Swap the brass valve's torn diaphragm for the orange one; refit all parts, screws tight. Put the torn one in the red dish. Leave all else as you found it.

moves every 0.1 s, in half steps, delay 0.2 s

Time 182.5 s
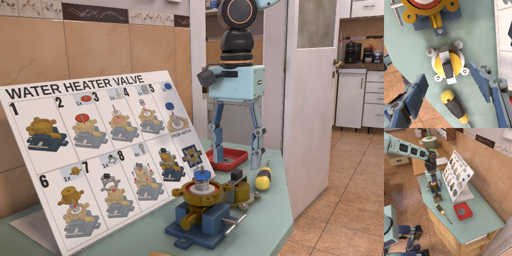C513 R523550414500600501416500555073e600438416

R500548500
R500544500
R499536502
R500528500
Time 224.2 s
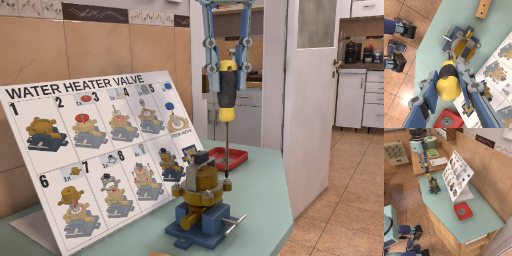C513 R516508390500600500405500470031e602435404

R500500500500496500500
hold
hold
R502500501497462501500e501502513
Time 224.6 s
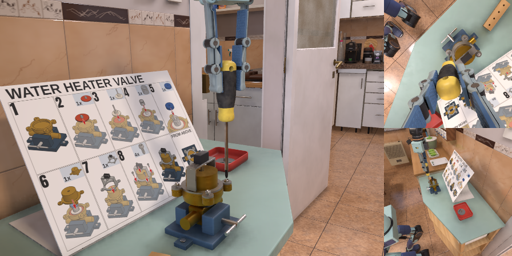C513 R516508390500600500413500451031e602435405

R502502501497432501500
R501508503
R501512498500504500500
R501508498500550500500
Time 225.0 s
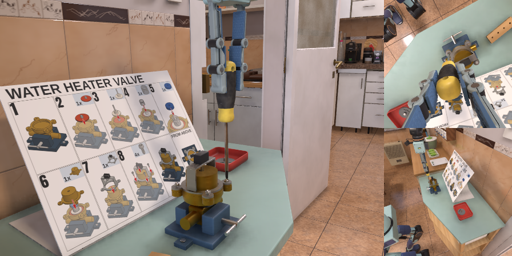C513 R516508390500600499431499428031e602435407

R499506497500586500500
R499506497501600498500
R497506497501604498500
R498506499498606499500
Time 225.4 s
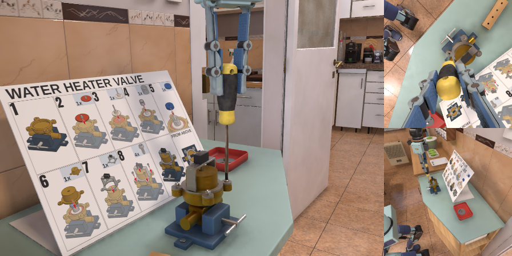C513 R516509389499600500407499464031e603435405

R498506499498606499500
R496506498501606498500
R496506498501604498500
R497506501500604500500
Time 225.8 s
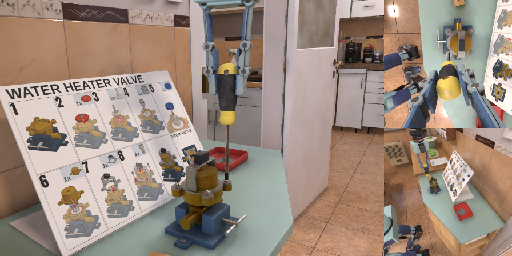C513 R516509389500600499409500541031e603434402

R497506501500606500500
R497506501500606500500
R497506501500606500500
R498506504500606500500
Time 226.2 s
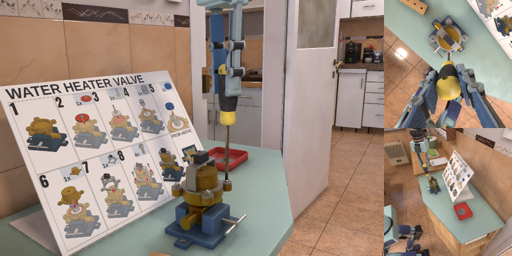C513 R515509389500600500465500594031e602434400

R497506503498602499500
R499506502500578500500
R500506500500550500500
R500506500500526500500
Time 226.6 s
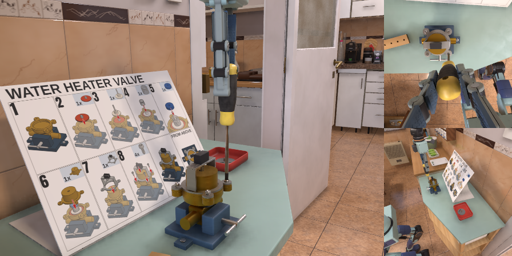C513 R515509390500600499539501592031e602434398

hold
hold
R498490499500492500500
R499478502500480500500
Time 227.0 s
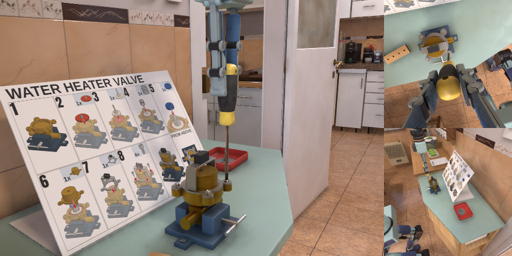C513 R515509389500600500553501584031e602434398

R497478516500462500500
R491488531500446500500
R477496538500440500500e477510527
R464498537500438500500
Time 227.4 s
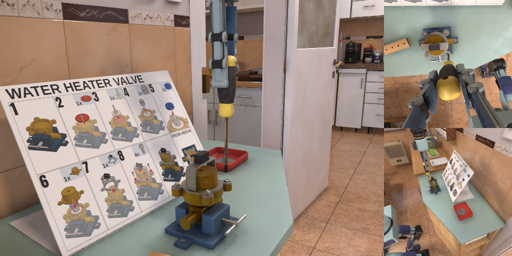C513 R515506392500600500533500594031e602434398

R448498529500438500500
R437500514500438500500
R437502490502438501500
R442502468501438503500
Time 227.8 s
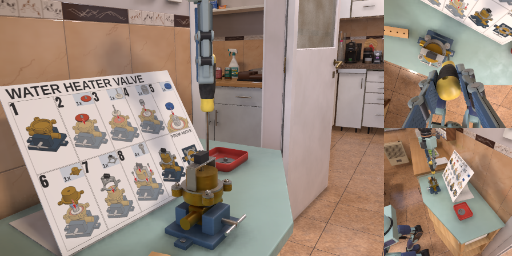C513 R505505399501600499487501599031e594438405

R459502454499440502500
R475502447499438502500
R490504454499438502500
R502506461499442502500
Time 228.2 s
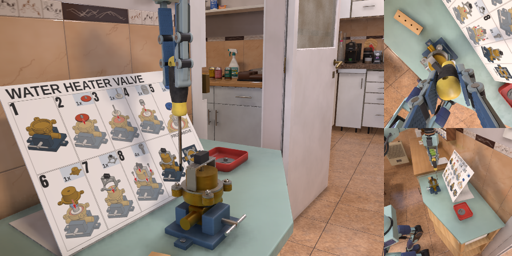C513 R494505391500600499443501582031e581445407

R504504480500466500500
hold
hold
R500500500
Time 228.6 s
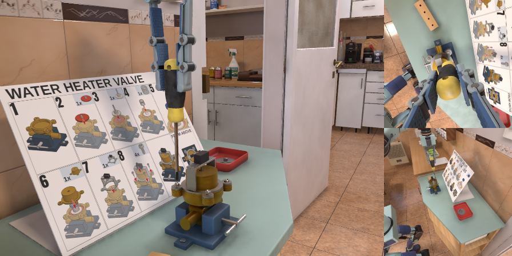C513 R494506385500600500418500558031e579446405

R500500500500494500500
R501504498500462500500
R501510498500436500500
R500514500500460500500
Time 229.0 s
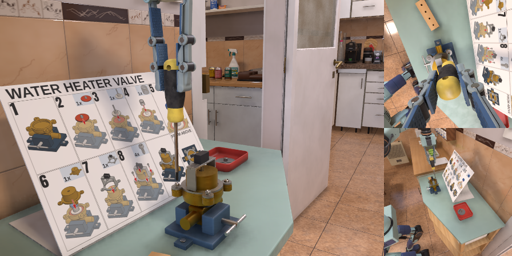C513 R494506385500600500415500553031e578447406

R500514500500502500500
R498510499500552500500
R496510498500588500500
R496510498500604500500e500496489
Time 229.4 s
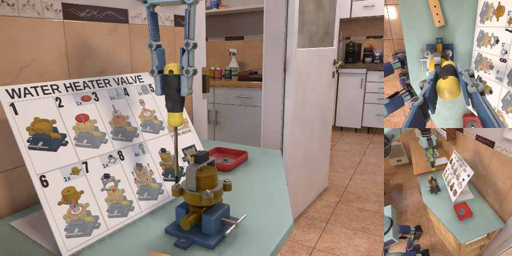C513 R494508384499600500408500539031e579447407

R497508501500608500500
R497508503498606499500
R497508501498606499500
R497508501500606500500
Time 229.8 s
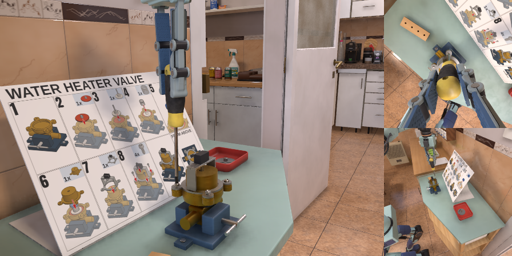C513 R494508384500600500461500592031e579446404

R497508501500610500500
R497508501500608500500
R497508501500608500500
R497508501500606500500
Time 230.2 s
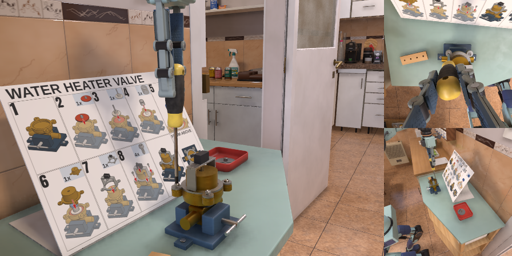C513 R493508385500600500539501592031e580445400

R499508502500608500500
R499508502500610500500
R500508500500608500500
R500508500500606500500
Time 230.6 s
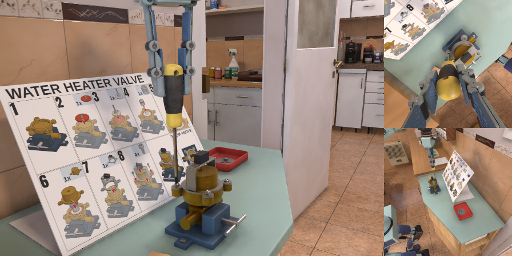C513 R493508385500600500593501535031e580444397

R502508501500608500500
R502508501500608500500e503498493
R500506500500598500500
R500498500500562500500
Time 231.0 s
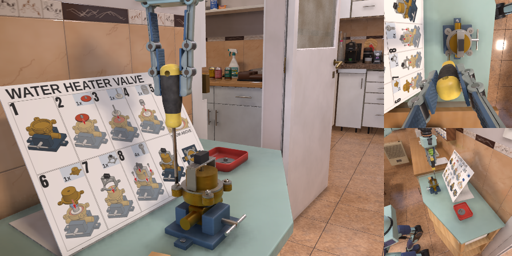C513 R494508386499600500590500457031e581443393

R498490499500516500500
R498488499500456500500
R498494499500406500500
R497500501500386500500
